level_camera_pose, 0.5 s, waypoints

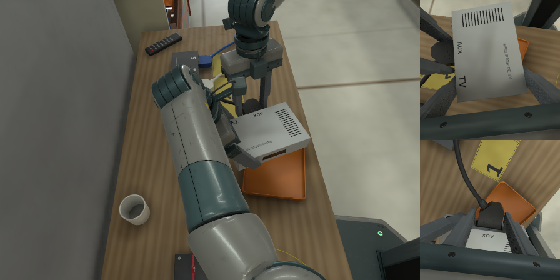R 67 541 443, 4 99 -13, 93 1 36, 58. L 40 551 345, 44 88 15, 34 -1 -94, 121. Camera 712, -6 84 54, 100 7 0
R517635361504599487593501536058 L510638336544588515534499406121

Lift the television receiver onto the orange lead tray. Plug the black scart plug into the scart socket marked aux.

R515627365504599487593501536058 L510637336545588516534500406111
